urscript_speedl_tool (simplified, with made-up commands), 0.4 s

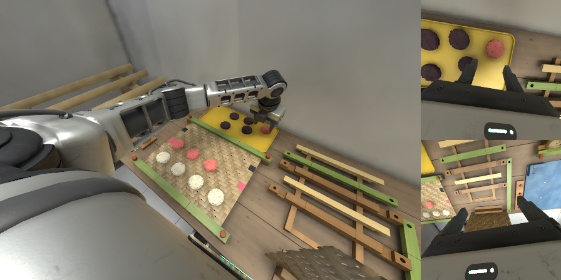R 404 125 78, 0 100 0, 85 0 -52, 110. L 221 395 433, 21 95 23, 74 0 -67, 56. Base. Head 31 49. Camera 1222, 0 75 66, 100 0 0

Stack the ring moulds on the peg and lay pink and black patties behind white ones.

right: speedl(in_tool([0.000, 0.000, 0.000, 0.00, 0.00, 0.00]), a=5)
right: rq_move(0)
left: speedl(in_tool([0.083, 0.017, 0.029, 0.00, 0.10, 0.03]), a=5)
left: rq_move(124)
set_base([0.000, 0.000, 0.000])
set_head([0.00, 0.00])
